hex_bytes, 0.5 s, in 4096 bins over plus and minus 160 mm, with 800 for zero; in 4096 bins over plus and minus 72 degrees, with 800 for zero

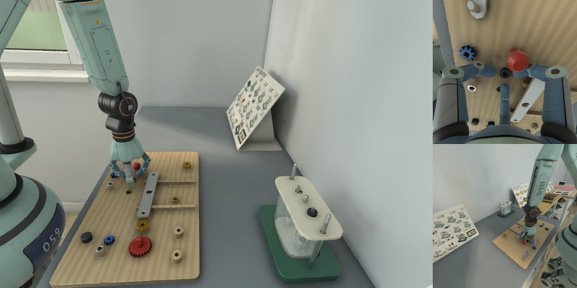R -248 469 582, 1 100 1, 97 0 -23, 32, tips 0 -25 132, 20 11 132, -20 12 132. Base. Camera 492, 2 49 87, 100 -4 0

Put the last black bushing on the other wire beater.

7FC7FF87B800800800C5A800800800800800800800800800800800800
